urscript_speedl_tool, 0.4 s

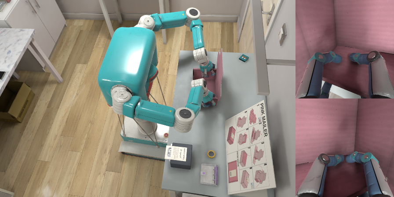R 228 1330 759, 39 92 -3, 58 -27 -77, 11, tips 0 -11 122, 12 0 118, 0 13 122, -14 0 118. L 249 1315 973, 35 94 0, -72 27 -63, 35, tips 0 22 120, 17 0 118, 0 -27 121, -28 0 121. Base. Camera 2160, -11 85 52, 99 12 0

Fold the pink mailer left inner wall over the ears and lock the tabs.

speedl(in_tool([0.000, 0.000, 0.000, 0.00, 0.00, 0.00]), a=5) # right
rq_move(255) # right
set_thumb([0.000, 0.000, 0.000]) # right
set_index([0.000, 0.000, 0.000]) # right
set_middle([0.000, 0.000, 0.000]) # right
set_ring([0.000, 0.000, 0.000]) # right
speedl(in_tool([-0.007, -0.010, 0.001, 0.27, 0.15, 0.07]), a=5) # left
rq_move(213) # left
set_thumb([0.000, -0.037, -0.018]) # left
set_index([-0.046, 0.000, -0.027]) # left
set_middle([0.000, 0.044, -0.023]) # left
set_ring([0.046, 0.000, -0.023]) # left
set_base([0.000, 0.000, 0.000])
